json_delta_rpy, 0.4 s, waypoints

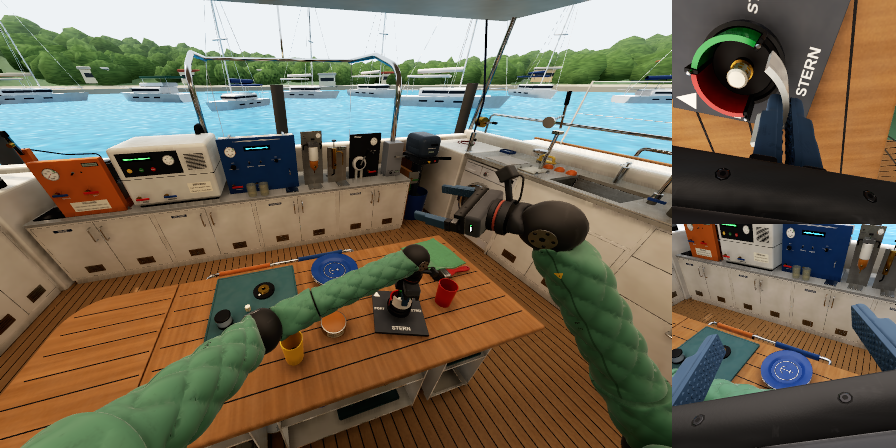R 630 -239 568, 76 63 -16, 65 -72 25, 110. L 692 -253 129, 0 1 -100, -100 5 1, 5. Camera 152 -7 811, 84 0 -54, 0 -100 0

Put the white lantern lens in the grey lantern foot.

{"right": {"position": {"x": 0.0, "y": -0.6, "z": 0.1}, "rotation": {"roll": -0.1, "pitch": -0.1, "yaw": 0.0}}, "left": {"position": {"x": -0.2, "y": -0.4, "z": -21.4}, "rotation": {"roll": -0.2, "pitch": -0.1, "yaw": -0.1}, "grip": 0.00}}
